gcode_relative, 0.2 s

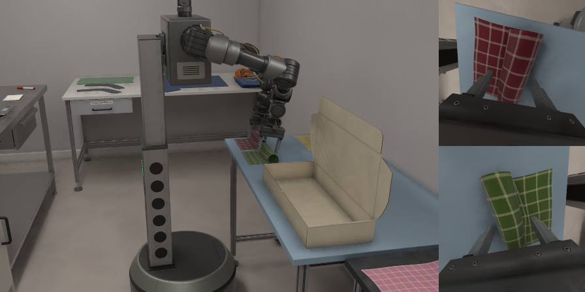R 423 -89 38, -20 1 -98, -98 4 20, 78. L 432 113 38, -19 1 -98, 98 -4 -20, 78. Base. Camera -221 -1989 776, 20 92 -34, 98 -21 -1

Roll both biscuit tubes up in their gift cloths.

T1 G91 G1 X0.4 Y0.2 Z-2.1 A0.3 B5.5 C0.0 S76.4
T2 G91 G1 X0.6 Y-0.4 Z-2.6 A0.1 B5.7 C-0.1 S76.6
